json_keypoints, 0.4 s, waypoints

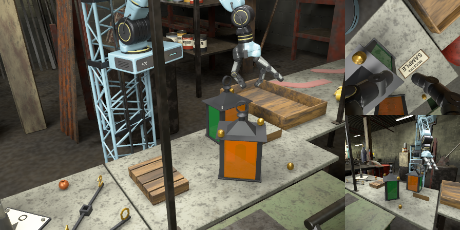R 671 94 1014, 16 1 -99, 88 46 14, 31, tips 0 -29 176, 30 120 161, 0 26 178, -30 125 157. Base. Camera 1317 -1059 1486, -63 65 -42, 74 67 -6
{"arm": {"points": [652.5, 92.4, 1132.2, 648.6, 82.2, 1009.9, 693.8, 105.7, 1017.4], "thumb": [0.0, -28.5, 176.0], "index": [30.3, 119.7, 161.3], "middle": [0.0, 26.2, 177.6], "ring": [-30.3, 124.7, 156.8]}, "base": [0.0, 0.0, 0.000]}

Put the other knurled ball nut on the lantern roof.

{"arm": {"points": [764.8, 102.1, 1106.3, 796.1, 94.7, 987.9, 834.5, 122.7, 1007.4], "thumb": [0.0, -28.2, 175.8], "index": [30.3, 124.8, 156.5], "middle": [0.0, 26.3, 177.6], "ring": [-30.3, 124.1, 156.7]}, "base": [-0.2, 0.0, 0.000]}
